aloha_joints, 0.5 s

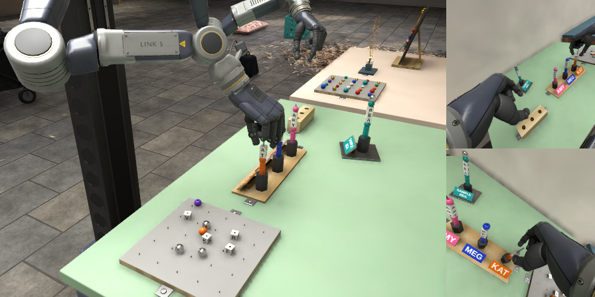R joints 49 50 -95 92 28 -56 51, 524 -113 117, -2 14 -99, 99 10 0, 12, tips 15 28 125, 15 65 125, 6 44 74, -10 40 66, -21 39 59. L joints 68 24 -35 95 62 -92 -30, 451 302 205, 1 -41 -91, -93 33 -15, 18, tips 15 -23 124, 15 -71 126, 6 -43 74, -10 -40 66, -21 -39 59. Torso joints 704. Base. Camera 824 -792 487, -45 76 -47, 86 51 0
[1.178, 0.420, -0.614, 1.654, 1.082, -1.603, -0.529, 0.19, 0.015, -0.023, 0.124, 0.015, -0.071, 0.126, 0.006, -0.043, 0.074, -0.010, -0.040, 0.066, -0.021, -0.039, 0.059, 0.849, 0.876, -1.662, 1.612, 0.492, -0.973, 0.882, 0.12, 0.015, 0.028, 0.125, 0.015, 0.065, 0.125, 0.006, 0.044, 0.074, -0.010, 0.040, 0.066, -0.021, 0.039, 0.059, 0.704, 0.000, 0.000, 0.000]

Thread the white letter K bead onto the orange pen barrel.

[1.179, 0.418, -0.614, 1.653, 1.081, -1.602, -0.532, 0.19, 0.015, -0.023, 0.124, 0.015, -0.070, 0.125, 0.006, -0.043, 0.074, -0.010, -0.040, 0.066, -0.021, -0.039, 0.060, 0.854, 0.875, -1.577, 1.735, 0.378, -1.239, 1.134, 0.13, 0.015, 0.028, 0.125, 0.015, 0.066, 0.125, 0.006, 0.044, 0.073, -0.010, 0.040, 0.066, -0.022, 0.039, 0.059, 0.704, 0.000, 0.000, 0.000]
